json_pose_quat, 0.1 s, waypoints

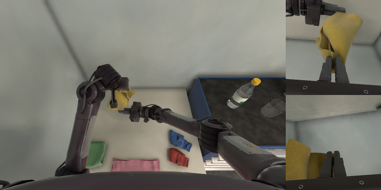R 517 133 932, 17 97 -20, -98 17 1, 3. L 530 114 1136, 48 0 -88, 1 100 0, 7. Base. Head 0 54. Camera 129 0 1642, 58 0 -82, 0 -100 0
{"right": {"position": [0.517, 0.133, 0.932], "rotation": [0.484, -0.495, 0.593, 0.410], "gripper": 0.003}, "left": {"position": [0.530, 0.114, 1.136], "rotation": [0.247, 0.003, 0.969, 0.000], "gripper": 0.007}, "base": [0.000, 0.000, 0.000], "head": [0.000, 0.950]}

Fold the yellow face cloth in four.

{"right": {"position": [0.517, 0.134, 0.932], "rotation": [0.485, -0.496, 0.593, 0.410], "gripper": 0.000}, "left": {"rotation": [0.244, 0.003, 0.970, 0.000]}, "head": [0.007, 0.948]}
